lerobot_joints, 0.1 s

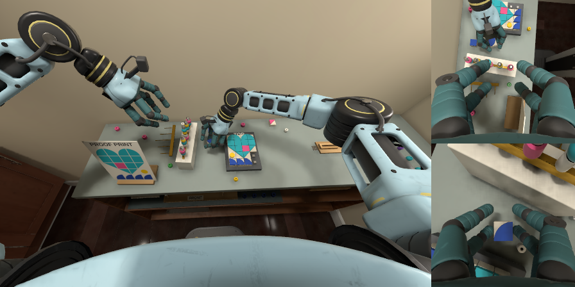R joints 80 24 -98 78 111 -61 24, 479 10 55, -18 46 -87, 93 36 0, 25, tips 19 -20 131, 19 20 131, -19 22 131, -19 -22 131. L joints 88 62 -71 114 -67 79 -123, 432 137 274, 3 -53 -85, -100 -7 0, 35, tips 19 26 131, 19 -26 131, -19 -26 131, -19 26 131. Torso joints 734. Base. Head -3 56. Camera 125 -2 572, 55 -3 -83, -5 -100 0
{"right_j1.pos": 80.2, "right_j2.pos": 23.8, "right_j3.pos": -98.4, "right_j4.pos": 78.2, "right_j5.pos": 111.4, "right_j6.pos": -61.0, "right_j7.pos": 24.0, "right_grip.pos": 22, "right_thumb_x.pos": 18.6, "right_thumb_y.pos": -20.5, "right_thumb_z.pos": 131.0, "right_index_x.pos": 18.6, "right_index_y.pos": 20.2, "right_index_z.pos": 130.6, "right_middle_x.pos": -18.6, "right_middle_y.pos": 21.9, "right_middle_z.pos": 131.4, "right_ring_x.pos": -18.6, "right_ring_y.pos": -21.8, "right_ring_z.pos": 131.3, "left_j1.pos": 87.6, "left_j2.pos": 62.4, "left_j3.pos": -70.6, "left_j4.pos": 114.3, "left_j5.pos": -66.6, "left_j6.pos": 79.3, "left_j7.pos": -122.6, "left_grip.pos": 32, "left_thumb_x.pos": 18.6, "left_thumb_y.pos": 26.0, "left_thumb_z.pos": 131.1, "left_index_x.pos": 18.6, "left_index_y.pos": -25.6, "left_index_z.pos": 130.8, "left_middle_x.pos": -18.6, "left_middle_y.pos": -25.8, "left_middle_z.pos": 131.2, "left_ring_x.pos": -18.6, "left_ring_y.pos": 25.8, "left_ring_z.pos": 131.3, "t1.pos": 734.2, "forward.pos": 0.0, "left.pos": 0.0, "turn_left.pos": 0.0, "pan.pos": -2.9, "tilt.pos": 56.2}

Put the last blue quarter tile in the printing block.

{"right_j1.pos": 82.4, "right_j2.pos": 23.5, "right_j3.pos": -95.1, "right_j4.pos": 75.8, "right_j5.pos": 115.3, "right_j6.pos": -75.2, "right_j7.pos": 6.2, "right_grip.pos": 22, "right_thumb_x.pos": 18.6, "right_thumb_y.pos": -20.8, "right_thumb_z.pos": 131.9, "right_index_x.pos": 18.6, "right_index_y.pos": 21.0, "right_index_z.pos": 130.7, "right_middle_x.pos": -18.6, "right_middle_y.pos": 20.7, "right_middle_z.pos": 131.3, "right_ring_x.pos": -18.6, "right_ring_y.pos": -20.7, "right_ring_z.pos": 131.1, "left_j1.pos": 87.6, "left_j2.pos": 62.3, "left_j3.pos": -70.7, "left_j4.pos": 114.3, "left_j5.pos": -66.7, "left_j6.pos": 79.3, "left_j7.pos": -122.6, "left_grip.pos": 32, "left_thumb_x.pos": 18.6, "left_thumb_y.pos": 25.6, "left_thumb_z.pos": 131.0, "left_index_x.pos": 18.6, "left_index_y.pos": -25.6, "left_index_z.pos": 130.7, "left_middle_x.pos": -18.6, "left_middle_y.pos": -25.7, "left_middle_z.pos": 130.6, "left_ring_x.pos": -18.6, "left_ring_y.pos": 25.5, "left_ring_z.pos": 130.7, "t1.pos": 734.2, "forward.pos": 0.0, "left.pos": -0.1, "turn_left.pos": 0.0, "pan.pos": -2.9, "tilt.pos": 56.2}
